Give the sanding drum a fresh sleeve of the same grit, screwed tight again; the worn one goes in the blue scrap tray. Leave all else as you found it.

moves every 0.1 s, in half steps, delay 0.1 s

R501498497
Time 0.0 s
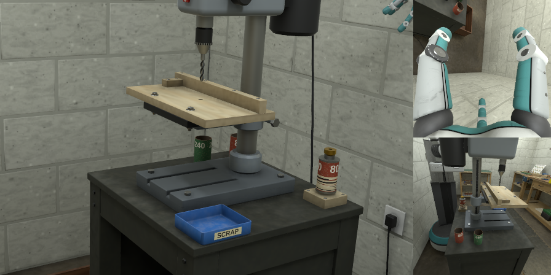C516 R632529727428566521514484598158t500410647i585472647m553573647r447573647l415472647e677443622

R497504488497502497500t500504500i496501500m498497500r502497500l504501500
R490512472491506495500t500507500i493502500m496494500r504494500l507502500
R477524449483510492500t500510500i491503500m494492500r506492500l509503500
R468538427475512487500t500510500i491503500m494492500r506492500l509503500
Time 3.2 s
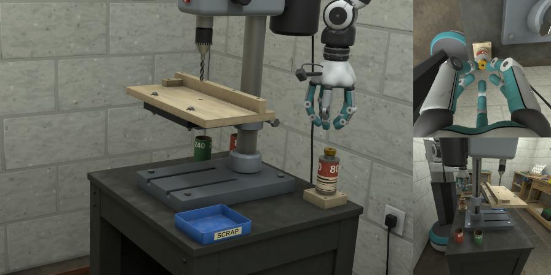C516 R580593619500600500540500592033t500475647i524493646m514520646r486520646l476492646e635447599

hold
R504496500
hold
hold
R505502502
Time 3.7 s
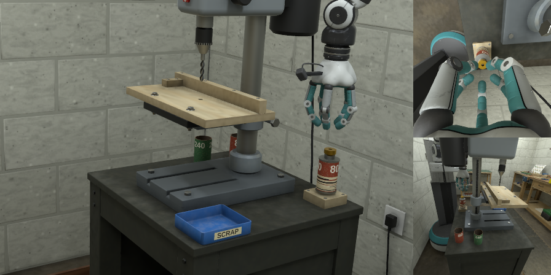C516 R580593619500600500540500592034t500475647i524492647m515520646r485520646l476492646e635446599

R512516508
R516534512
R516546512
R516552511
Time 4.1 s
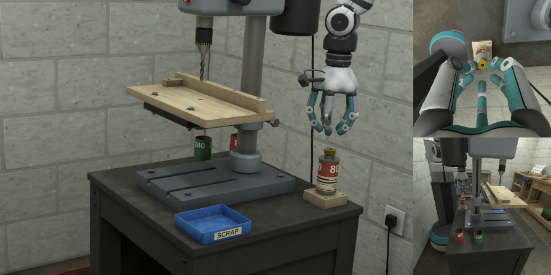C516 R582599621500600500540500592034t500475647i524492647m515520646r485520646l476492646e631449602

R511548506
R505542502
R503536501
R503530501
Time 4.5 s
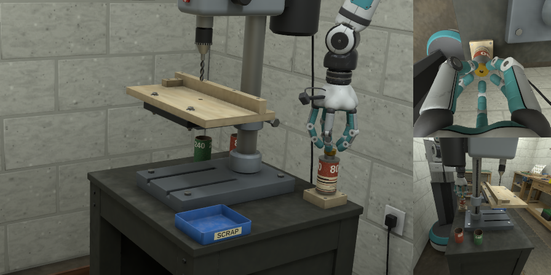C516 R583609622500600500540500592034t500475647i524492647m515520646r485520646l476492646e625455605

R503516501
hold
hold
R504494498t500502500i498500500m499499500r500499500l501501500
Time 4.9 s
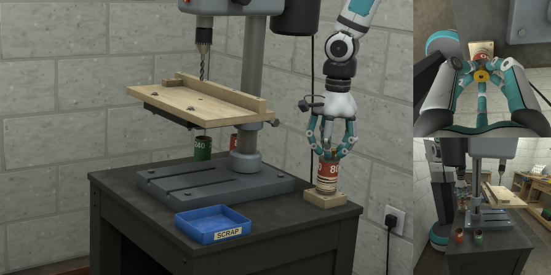C516 R583611622500600500540500592034t500475647i524492647m515520646r485520646l476492646e623456606

R501494497t500506500i495501500m498496500r502497500l504502500
R501494497i495502500
R502496499500496500500t500505500i495502500m497496500r503497500l504501500
R503498501500488500500t500502499i498501499m499500500r501500500l501500500
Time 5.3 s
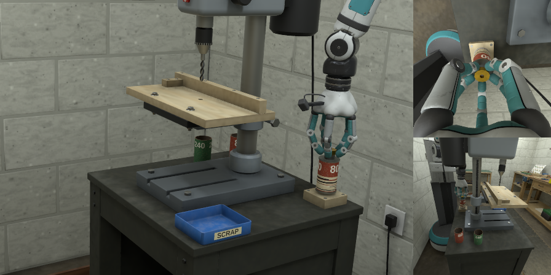C516 R583611621500600500539500592027t500478648i522493648m513517647r487518646l479494646e623456605

R503498501500476500500t500506497i492502496m496496497r503496497l505501497
R504498500500458500500t500510494i488503493m494491494r506492494l510503494
R504498500500438500500t500510495r506492495
R504498500500418500500t500511495i486503493m494490495r506491495l510504495
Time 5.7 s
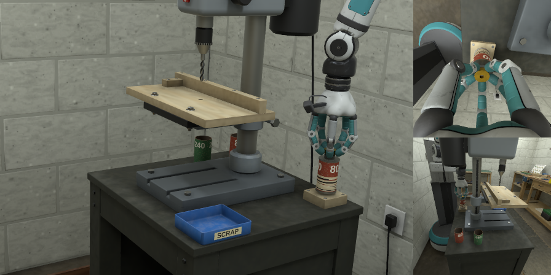C516 R583611621500600500511500599024t500480647i520494646m511516645r488517645l481494645e623456605

R504496500500402500500t500512493i484504491m492488492r508489493l513504493
R504496500500394500500t500514493i482504490m491487492r509487492l515505492
R504496500500392500500t500514492m491486490r510486491
R504496500500390500500m491486491
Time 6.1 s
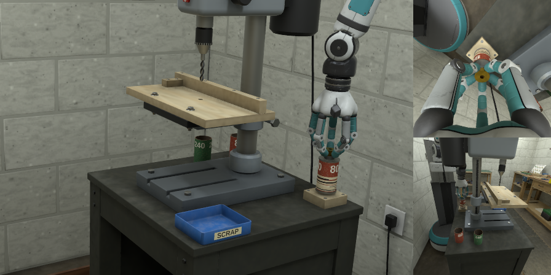C516 R583611621500600500441500580023t500480646i519494646m511516645r489517645l482495645e623456605

R504496500500390500500i482505490
R504496500500392500500
R505496502500392500500
R505496502500392500500
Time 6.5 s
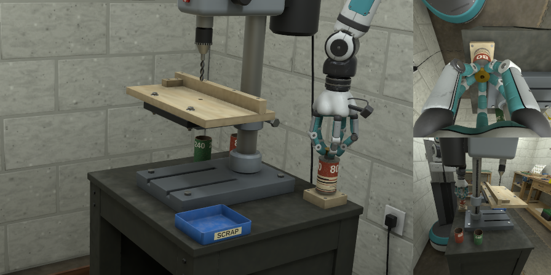C516 R583611621500600500401500514023t500480646i519494646m511516645r489517645l482495645e623456605

R504496500500392500500
R504496500499392498500
R504496500499392498500
R505496502500392500500
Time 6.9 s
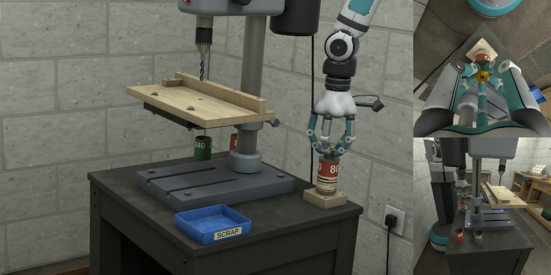C516 R583611621500600500420500440023t500481646i519495646m510516645r488517645l481495645e623456605

R505496502500392500500
R504496500500392500500
R504496500500392500500
R504496500500392500500
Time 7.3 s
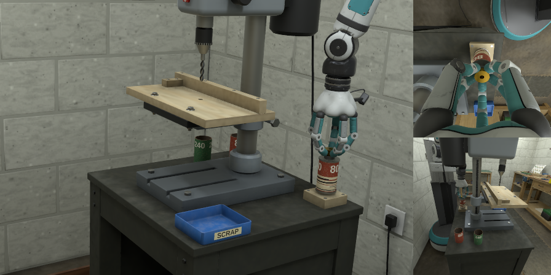C516 R583611621500600500486500401023t500481646i519495646m510516645r488517645l481495645e623456605

R504496500500392500500
R504496500500392500500t500510495i488502493m495489494r507489494l511503494
R504496500500390500500t500503499i496501499m498497499r502497499l503501499
R504496500500398500500t500499500i501500500m500501500r500501500l500501500
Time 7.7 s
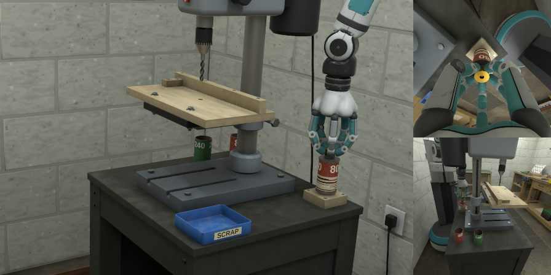C516 R583611621500600500561500421024t500480646i519494646m510516645r488517646l481494645e623456605

R503496501500436500500m501501500r500501500l500501500
R503498501500476500500t500500499i501500499l500500499
Rt500500499m501501499r500501499l499500499
Rt500497499i503499499m502502499r498503499l497500499
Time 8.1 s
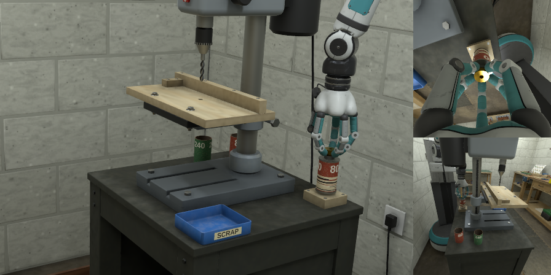C516 R583610621501600500581499441027t500478646i521494646m511518645r487518646l479493646e623456605

Rt500494499i506498500m504505500r496506500l494499500
Rt500494500i506498501m505504501l494498501
Ri504498501r498503501l496498501
R503498501501508502500t500499501m503502501
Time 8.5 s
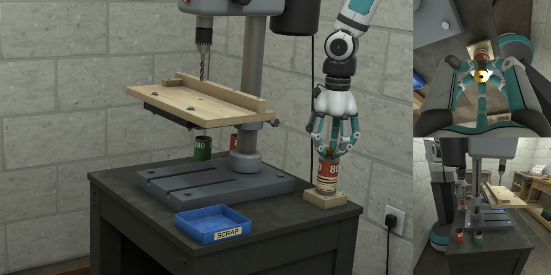C516 R583610621501600500581499441039t500472646i526492646m515522646r483523646l473492646e623456605

R503498501501522502500r500500501
R503498501500552500500m501501501
R502498499500582500500
R502498499500600500500
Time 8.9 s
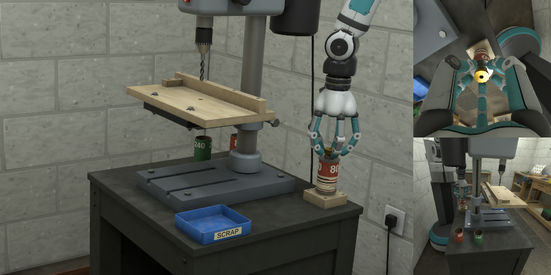C516 R583610621500600500555500416041t500472647i526492646m517523647r483523647l473491646e623456605

R504498500500604500500
R503498501500606500500
R503498501500610500500
R502498499500610500500
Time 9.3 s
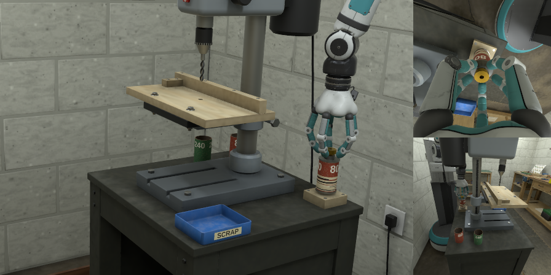C516 R583610621501600500479500402041t500472647i526492646m517523647r483523647l473491646e624456605

R502498499500610500500
R503498501500608500500
R503498501500608500500
R503498501500606500500
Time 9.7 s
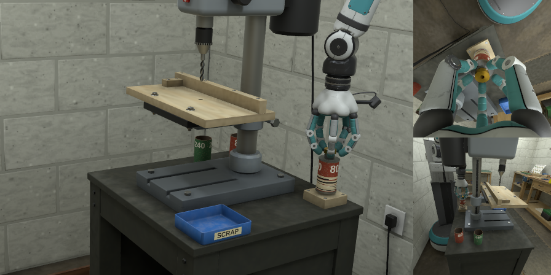C516 R583610621501600500415500447041t500472647i526492646m517523647r483523647l473491646e624456605

R502498499501604502500
R502498499501604502500
R503498501500606500500
R503498501500606500500
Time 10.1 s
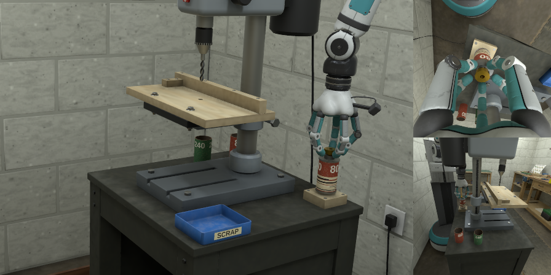C516 R583610621500600500402500521041t500472647i526492646m517523647r483523647l473491646e624455605

R503498501500604500500
R502498499498604501500
R502498499498606501500
R503498501500606500500
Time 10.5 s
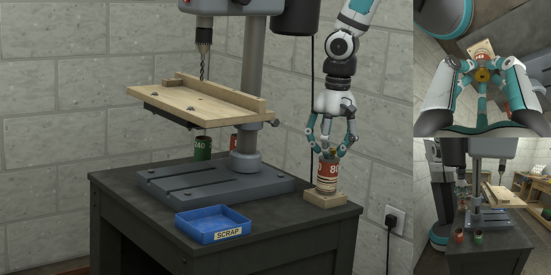C516 R583610621500600499445500584041t500472647i526492646m517523647r483523647l473491646e624456605

R503498501500604500500
R503498501500604500500
R504498500500606500500
R502498499500606500500
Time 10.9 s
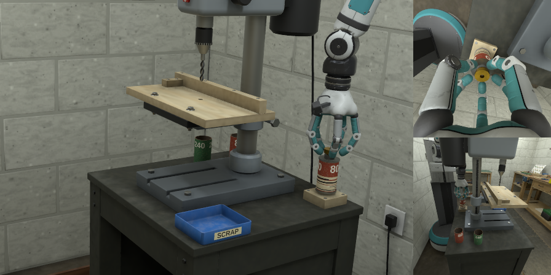C516 R583610621500600500519500598041t500472647i526492646m517523647r483523647l473491646e624455605

R502498499501604502500
R502498499500604500500t500501500m499499500r501499500
R504496500500604500500t500505500i497501501m497496500r503496500l503501501
R503498501500606500500i496501501l506502501
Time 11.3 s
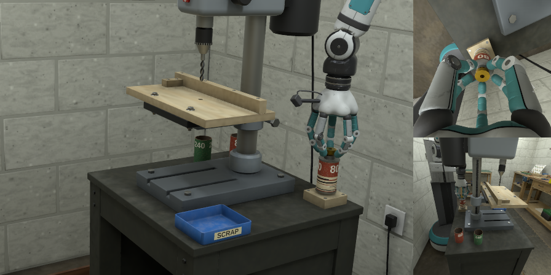C516 R583610621500600500582500557038t500473647i526492646m516522647r484522647l473491646e624455605

R503498501500606500500t500505500i495501500m497496500r503496500l509503500
R502498499500604500500t500505500i494502500m497496500r503496500l506502500
R502498499500578500500t500505500i495502500m497496500r503496500l505501500
R502498499500536500500t500502499i496501498m498497498r502497498l504501498
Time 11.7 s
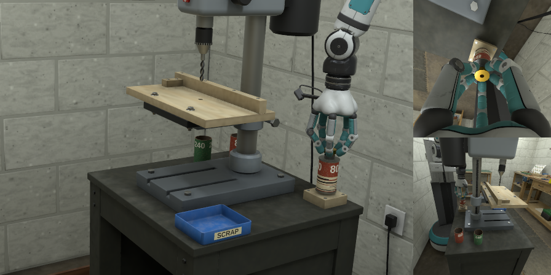C516 R583610621500600500599500490027t500479647i521493648m513518647r487518647l480494647e624455605

R503498501500482500500t500504497i492503495m496494496r504494496l509502495
R503498501500430500500t500507496i488505493m493491494r506491494l512503493
R503498501500402500500t500506497i490504495m495493496r505494496l509503495
R503496501501394502500t500504498i492503496m497494497r505496497l508503496
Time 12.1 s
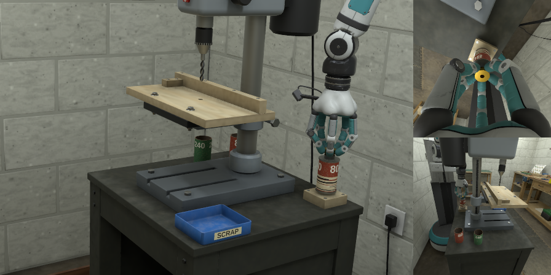C516 R583610621500600500596500528024t500480646i520494646m511517646r487516646l481494646e624456605

R503496501501392502500t500505497i490503495m496493496r506494496l510504495
R503496501500392500500t500506497i489503494m495491495r507493495l511504494
R503496501500394500500
R503496501500394500500
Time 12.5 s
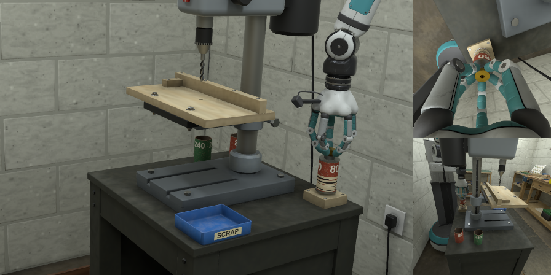C516 R583610621500600500548500588024t500480646i520493646m511516646r488516645l481494646e624455605

R503496501500392500500m496492495
R503496501500392500500
R503496501500394500500
R502496499500394500500
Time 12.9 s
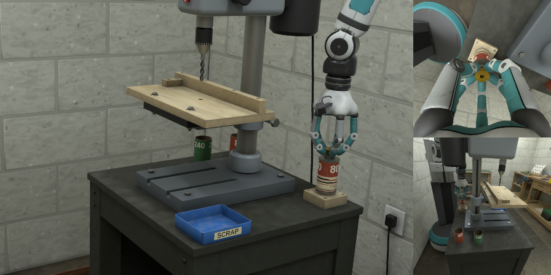C516 R583610621500600500471500596024t500480646i520493646m512516645r488516645l482494646e624455605

R502496499500392500500
R503496501500392500500
R503496501500392500500
R502496499500394500500r507494496
